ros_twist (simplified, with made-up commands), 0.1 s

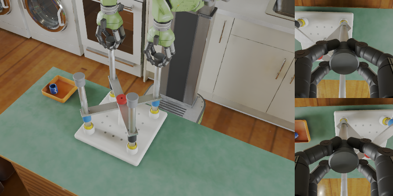R 572 -101 354, 0 -1 -100, 0 100 -1, 6, tips 21 -10 143, 18 13 145, -18 13 145, -18 -15 145. L 572 107 356, 0 0 -100, 0 100 0, 9, tips 20 11 145, 18 -14 145, -18 -14 145, -18 15 146. Base. Camera 1374 427 1081, -62 -28 -74, -45 89 4

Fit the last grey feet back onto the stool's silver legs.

right_twist: {linear: {x: 0.000, y: 0.000, z: 0.000}, angular: {x: 0.00, y: 0.00, z: 0.00}}
right_gripper: {position: 0.000}
right_thumb: {thumb_x: 0.000, thumb_y: 0.000, thumb_z: 0.000}
right_index: {index_x: 0.000, index_y: 0.000, index_z: 0.000}
right_middle: {middle_x: 0.000, middle_y: 0.000, middle_z: 0.000}
right_ring: {ring_x: 0.000, ring_y: 0.000, ring_z: 0.000}
left_twist: {linear: {x: 0.000, y: 0.000, z: 0.000}, angular: {x: 0.00, y: 0.00, z: 0.00}}
left_gripper: {position: 0.000}
left_thumb: {thumb_x: 0.000, thumb_y: 0.000, thumb_z: 0.000}
left_index: {index_x: 0.000, index_y: 0.000, index_z: 0.000}
left_middle: {middle_x: 0.000, middle_y: 0.000, middle_z: 0.000}
left_ring: {ring_x: 0.000, ring_y: 0.000, ring_z: 0.000}
cmd_vel: {linear: {x: 0.000, y: 0.000}, angular: {z: 0.00}}
